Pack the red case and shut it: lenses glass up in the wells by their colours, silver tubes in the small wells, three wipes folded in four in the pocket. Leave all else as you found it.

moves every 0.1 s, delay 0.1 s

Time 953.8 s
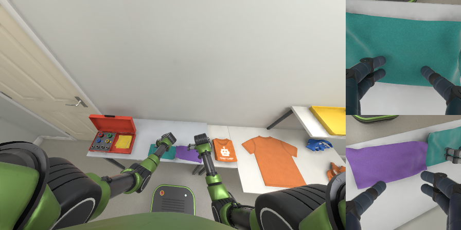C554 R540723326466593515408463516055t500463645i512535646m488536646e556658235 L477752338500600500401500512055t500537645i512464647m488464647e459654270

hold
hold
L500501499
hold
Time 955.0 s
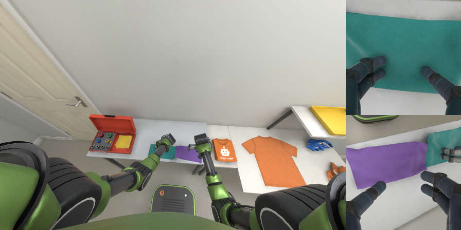C554 R540723327466593515408463516055t500463645i512535646m488536646e556658236 L477755339502600500401502512055t500537645i512464647m488464647e459654271

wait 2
L500500499
L500501499
L500502500
L500502499
L500502499
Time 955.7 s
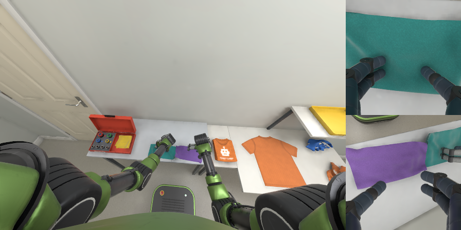C554 R540723327466593515408463516055t500463645i512535646m488536646e556658236 L477755339502600500401502512055t500537645i512464647m488464647e459654272

hold
hold
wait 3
L502501499t500492501i500509500m500509500
L506501498t500488500i500512500m500512500
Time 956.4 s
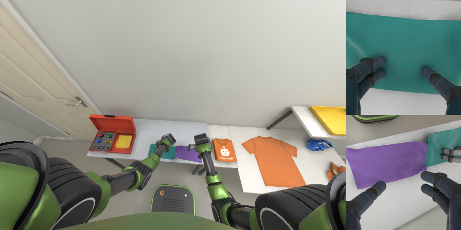C554 R540723327466593515408463516055t500463645i512535646m488536646e556658236 L477755339501600500401501512055t500537645i512464647m488464647e459654272

L511501498t500488500i500513500m500512500
L513501498t500487500i500513500m500513500
L511501498t500497499i500503499m500503499
Lt500490497i500508497m500508497
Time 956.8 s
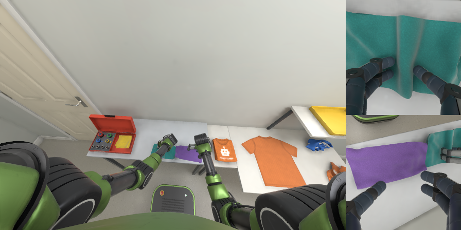C554 R540723327466593515408463516055t500463645i512535646m488536646e556658236 L481755339501600500401501512026t500523645i512480647m488479647e461653273

Lt500484495i500512496m500512496
L500501499t500483494i500513496m500514496
L500500499t500489496
Lt500494498i500507499m500507499
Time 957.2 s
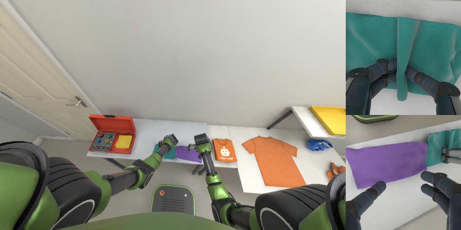C554 R540723327466593515408463516055t500463645i512535646m488536646e556658236 L482756338502600500401502512000t500507640i512491643m488492643e461653273

Lt500498500i500504500m500503500
Lt500500502i500501501m500501501
Lt500502502i500500501m500500501
Lt500503502i500499501m500499501
Lt500503502i500499501
